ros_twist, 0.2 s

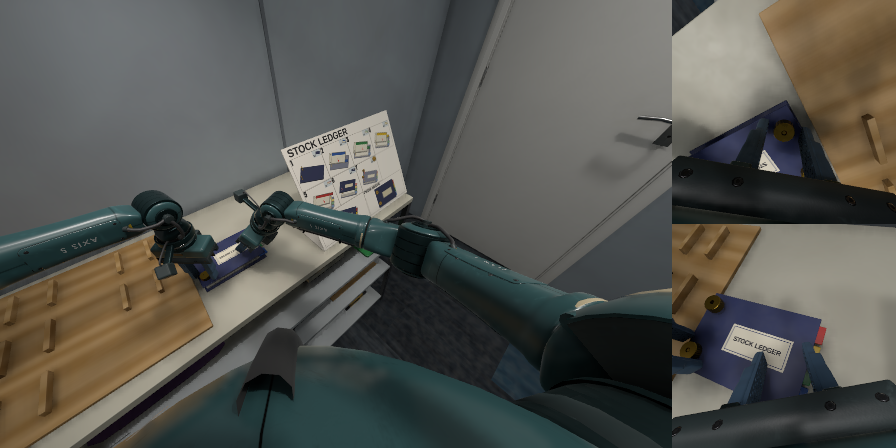R 570 143 42, 33 56 -76, 86 -50 0, 44. L 482 238 42, 0 1 -100, 22 98 1, 38. Base. Camera 109 -17 522, 70 -15 -70, -21 -98 0

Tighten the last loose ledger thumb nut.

right_twist: {linear: {x: 0.000, y: 0.000, z: 0.000}, angular: {x: 0.00, y: 0.00, z: 0.00}}
right_gripper: {position: 0.044}
left_twist: {linear: {x: -0.002, y: 0.001, z: 0.025}, angular: {x: 0.00, y: -0.02, z: 2.04}}
left_gripper: {position: 0.038}
cmd_vel: {linear: {x: 0.000, y: 0.000}, angular: {z: 0.00}}
